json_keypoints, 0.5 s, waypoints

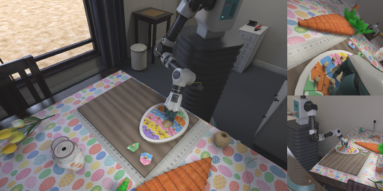R 359 -390 48, 1 1 -100, 77 -64 0, 12, tips 15 28 124, 15 65 125, 7 44 70, -10 41 63, -22 40 57. Base. Camera 863 -705 723, -71 21 -67, 27 96 0
{"arm": {"points": [358.3, -391.5, 168.2, 347.1, -379.8, 48.2, 371.4, -399.9, 48.1], "thumb": [14.9, 27.9, 124.2], "index": [14.9, 65.3, 125.3], "middle": [6.7, 43.6, 70.3], "ring": [-9.8, 40.6, 63.3], "little": [-21.5, 40.0, 57.1]}, "base": [0.0, 0.0, 0.000]}

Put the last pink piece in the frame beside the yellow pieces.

{"arm": {"points": [373.2, -410.1, 198.9, 361.7, -398.3, 79.0, 386.6, -418.3, 78.9], "thumb": [15.0, 28.0, 123.8], "index": [14.6, 66.2, 125.3], "middle": [6.2, 43.5, 74.0], "ring": [-9.8, 40.6, 65.6], "little": [-21.5, 39.1, 59.4]}}
